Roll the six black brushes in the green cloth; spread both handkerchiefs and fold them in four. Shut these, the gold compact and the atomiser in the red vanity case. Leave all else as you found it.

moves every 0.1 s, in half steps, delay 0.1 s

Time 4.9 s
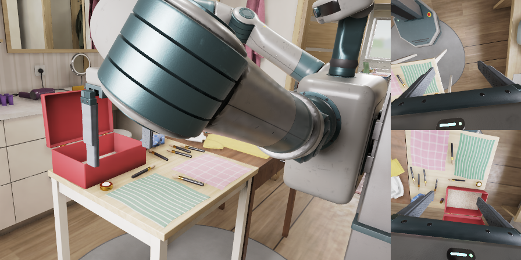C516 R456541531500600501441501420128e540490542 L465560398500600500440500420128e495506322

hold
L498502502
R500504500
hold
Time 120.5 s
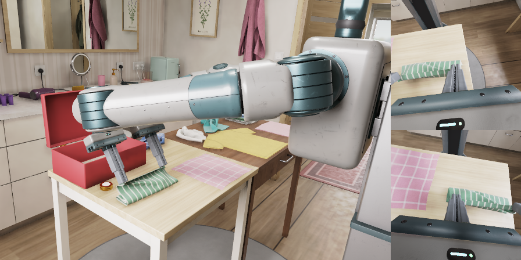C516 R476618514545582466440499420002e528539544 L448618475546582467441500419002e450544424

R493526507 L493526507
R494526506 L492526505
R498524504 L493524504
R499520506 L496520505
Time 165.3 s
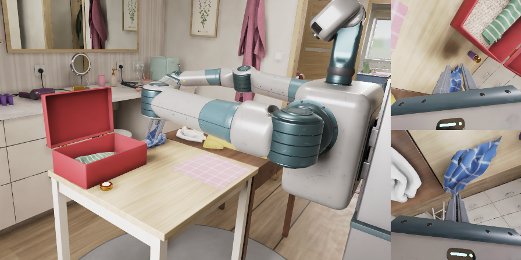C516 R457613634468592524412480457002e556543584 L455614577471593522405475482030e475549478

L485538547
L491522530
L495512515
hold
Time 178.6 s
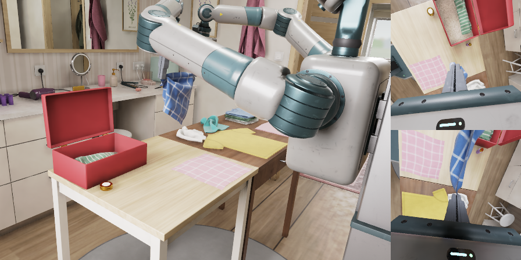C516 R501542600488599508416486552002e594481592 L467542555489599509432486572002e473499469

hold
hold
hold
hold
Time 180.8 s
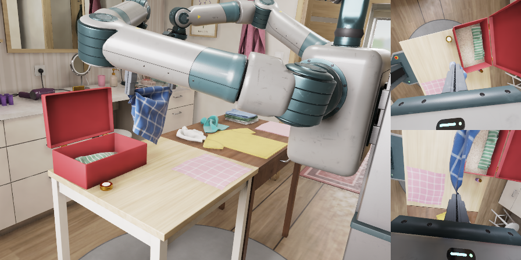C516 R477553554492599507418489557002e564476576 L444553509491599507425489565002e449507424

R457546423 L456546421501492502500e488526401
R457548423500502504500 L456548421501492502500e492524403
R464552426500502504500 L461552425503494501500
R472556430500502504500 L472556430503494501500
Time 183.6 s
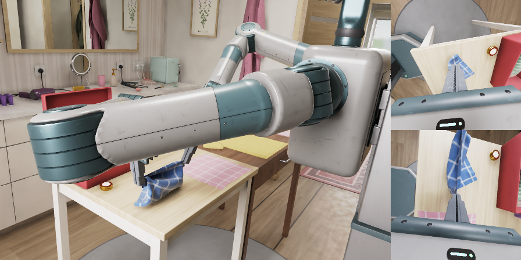C516 R497611507468594486424483563002e554502579 L463611461504594534418483554002e458539356

R540550477492500505500 L537550472509500492500
R537546476492502505500 L537546472507500493500
R534540478492502505500 L531540475506500491500
R530534483493502507500 L529534479506502491500
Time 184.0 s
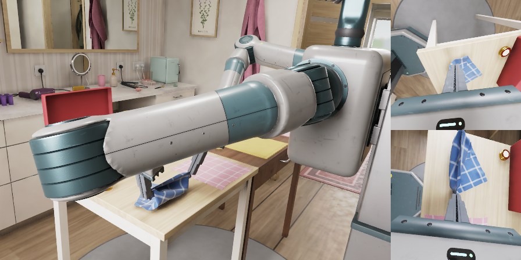C516 R503619502465592481424484563002e555514583 L470619456508592539417484554002e463542349

R527528487493500507500 L526528481505502490500
R526526485492500505500e509546511 L526526481503502491500
R526524485492500505500e514548510 L526526481502502489500
R528526484492500505500e518562510 L526526481502502489500
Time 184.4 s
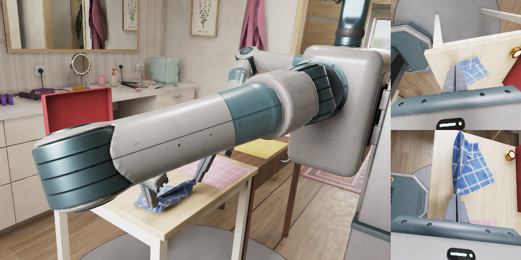C516 R508624498461589477425484564002e559525586 L475624453513590542417487554002e466542345

R528524484492500505500e529576515 L525526479504502488500
R527526487492502505500e528570513 L526526481503502491500
R524522489493502504500e520554509 L522522483505502492500
R519516493496500505500 L516518488503502493500
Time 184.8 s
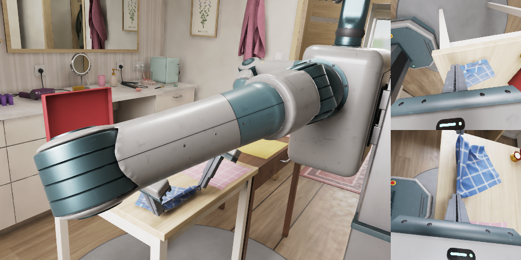C516 R513627495458587472426485565002e564537589 L479628450519588544417491555002e468543342

R511512498498500504500 L509512492
hold
R502506506
hold
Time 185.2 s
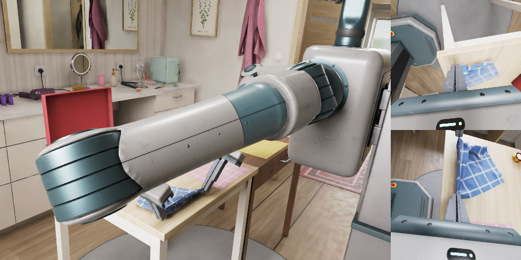C516 R515629493456585470426485565002e567542590 L482629448522586545417492555002e469543340

hold
R500506504
R504508502
R504510500
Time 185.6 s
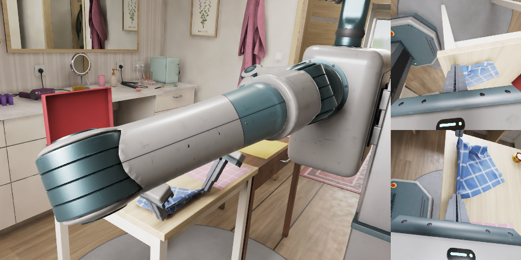C516 R515629493456585470426485565002e567543590 L482629448522586545417492556002e469543340

R504510500
hold
hold
hold
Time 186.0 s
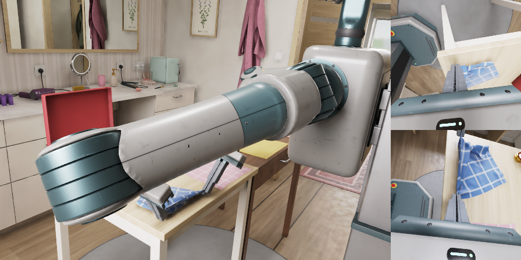C516 R516630492456585470426485565002e567544590 L482629448522586545417492556002e469543340

R500504507502500499514
hold
R499504506
hold
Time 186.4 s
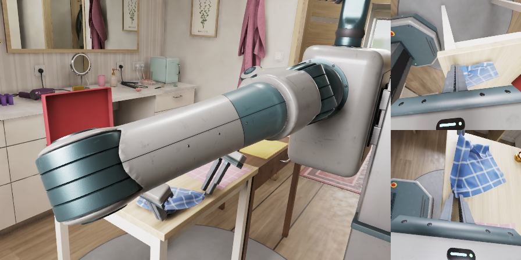C516 R516630492456585471426484565016e567544590 L482629447522586545417492555002e469542340

R499502503
R502492506503496498500
R504480509508490497507e480460494
R507462515514482496500
R508452516518474495508
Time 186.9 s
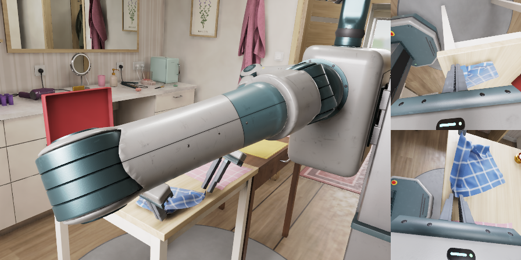C516 R517628493458586472424483563023e566542590 L482629447522586545417492555002e469542340

R498452511520466494500
R483462504520462494500e435370454
R468476494518458495500
R454488487517456496500
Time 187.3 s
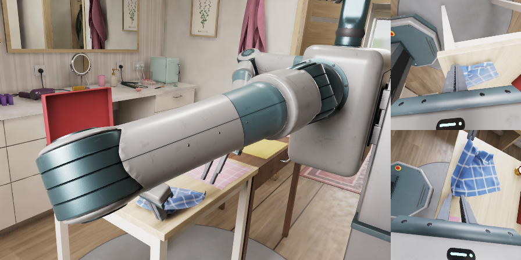C516 R516620494466590475413479545024e560526587 L482629447522586545417492555002e469542340

R446494482515456497500
R442496480515456497500
R440498481516456499500e433424410
R439498480516456499500e441442419
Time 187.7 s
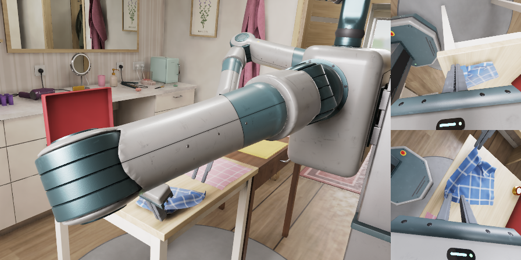C516 R507619491474593475404478519024e549510577 L482629447522586545417492555002e469543340

R441500478515456497500
R441498478515456497500
R441498478513454499500
R441498478514454500500
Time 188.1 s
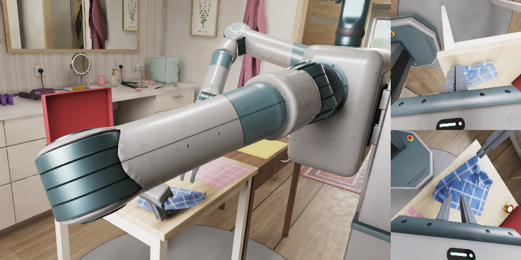C516 R497618487481596478403479493024e540502564 L482629447522586545417492555002e469542340

R439500480514454500500
R439500480516456499500
R441500478515456497500
R441500478515456497500
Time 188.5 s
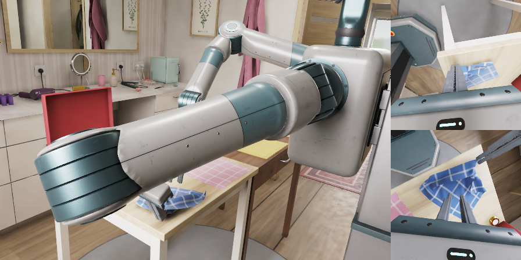C516 R487618484487598483408482466024e534501554 L482629447522586545417492555002e469542340

R444502479513454499500
R448510479513456499500
R454524477510468501500
R460540478
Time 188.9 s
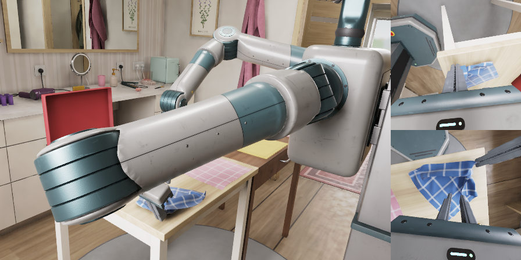C516 R478618480492599488419487443024e529506547 L482629447522586545417492555002e469542340

R469544482e477554465
R478540488e484548475
R487526494e490534485
hold
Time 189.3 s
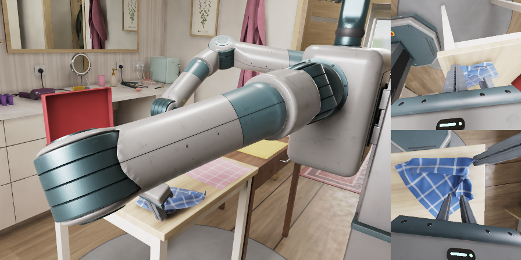C516 R473625477493599489422488439024e525514542 L482629447522586545417492555002e469542340

hold
hold
R499504503
hold
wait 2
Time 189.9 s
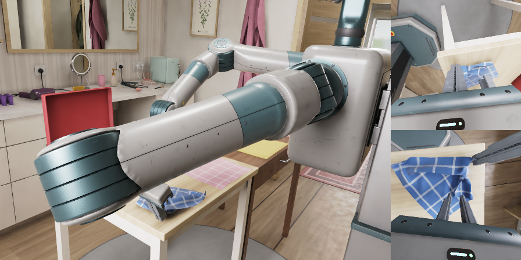C516 R473626476492599489422487439024e525517542 L482629447522586545417492555002e469542340

R498504504
hold
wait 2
R501506502
R501510502
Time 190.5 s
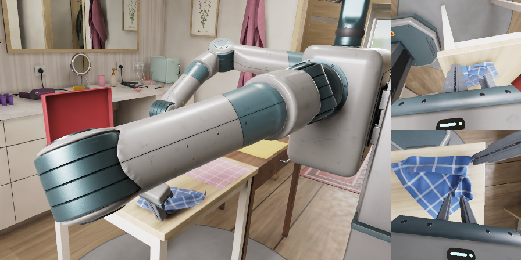C516 R472626476492599489422487439024e525517542 L482629447522586545417492555002e469542340

R502516499
R501522497
R500524496
R500524496e493526485
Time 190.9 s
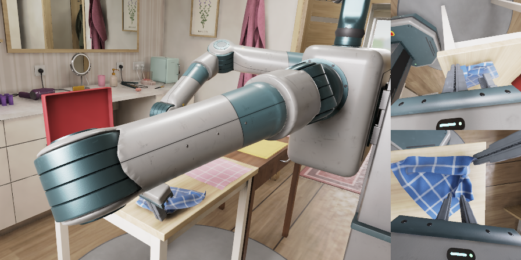C516 R473628476492599489422487439024e525518541 L482629447522586545417492555002e469542340

R501522497e496532493 Le505490490
R501518497e497530495
Re497522495
hold
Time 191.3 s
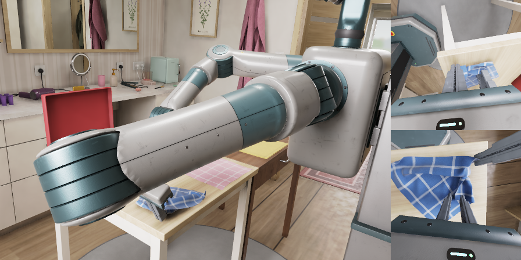C516 R473631475492599489422487439024e525523541 L482629447522586545417492555002e469542340

R499504503
R499504503500500500476
hold
hold
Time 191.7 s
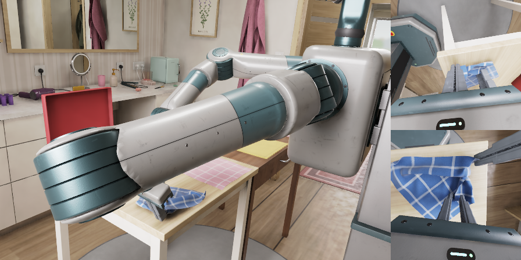C516 R473631475492599489422487439006e525525542 L482629447522586545417492555002e469542340

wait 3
R498500504
R497494502
R494488502
R491482501
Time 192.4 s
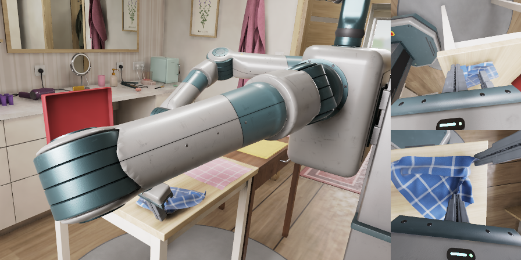C516 R472631475492599489422487439001e525525542 L482629447522586545417492555002e469542340

R488480500
R487478501500498500500
R479480501504494502500
R471480502508490505500
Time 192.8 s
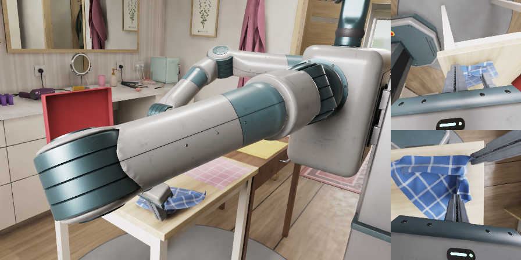C516 R471627475492599489422487439001e525523541 L482629447522586545417492555002e469542340

R463482502509486506500
R460484504512484507500
R459486507512484507500
R458486508513484509500
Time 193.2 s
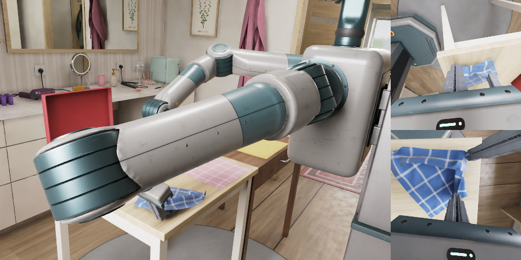C516 R466624475491599493427489433001e523521538 L481629448522586545417492555002e469542340

R460488509510486508500
R468490509509490506500
R479494509
hold
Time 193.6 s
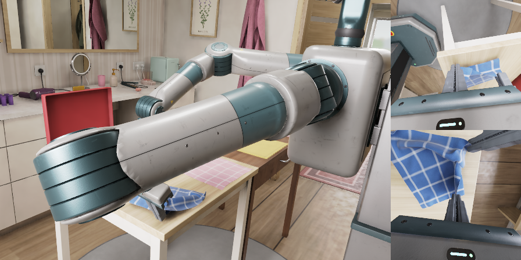C516 R459622476487599498433490426001e522520534 L482629447522586545417492555002e469542340

R498502504501498502500
R499502503
hold
hold
